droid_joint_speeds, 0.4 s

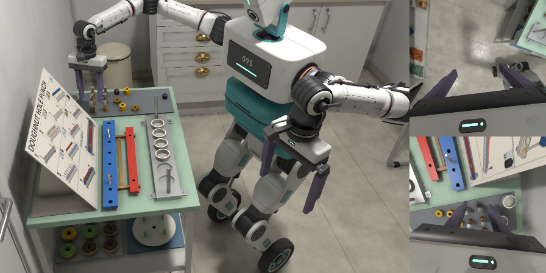R joints 113 59 -119 77 -73 78 -30, 529 -422 93, 8 8 -99, 69 -72 -1, 62. L joints 148 59 -130 80 114 -107 14, 430 449 300, 0 0 -100, 0 -100 0, 128. Torso joints 298. Base. Camera 998 816 972, -50 -59 -64, -79 61 6

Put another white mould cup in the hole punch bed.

[-0.24, -0.05, 0.12, -0.91, 0.14, 0.05, -0.61, 0.52, 0.00, 0.00, 0.00, 0.00, 0.00, 0.00, 0.00, 0.00, 0.000, 0.000, 0.000, 0.000]
